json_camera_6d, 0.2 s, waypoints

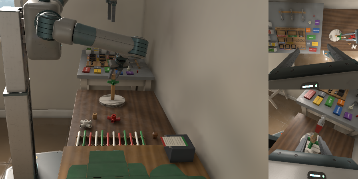R -149 -92 1789, -32 54 78, 89 -11 45, 46. L -182 -550 1974, -8 92 38, 30 38 -88, 128. Base. Camera 803, 8 -92 -38
{"right": {"position": [-0.149, -0.092, 1.789], "rotation": [-0.330, -0.832, 0.446, 0.887, -0.112, 0.448], "gripper": 0.046}, "left": {"position": [-0.182, -0.550, 1.974], "rotation": [0.951, -0.043, 0.305, 0.298, 0.381, -0.875], "gripper": 0.128}, "base": [0.000, 0.000, 0.000]}

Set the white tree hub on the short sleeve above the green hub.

{"right": {"position": [-0.145, -0.098, 1.782], "rotation": [-0.330, -0.832, 0.446, 0.887, -0.113, 0.448], "gripper": 0.046}, "left": {"position": [-0.182, -0.550, 1.974], "rotation": [0.951, -0.043, 0.305, 0.298, 0.382, -0.875], "gripper": 0.128}, "base": [0.000, 0.000, 0.000]}
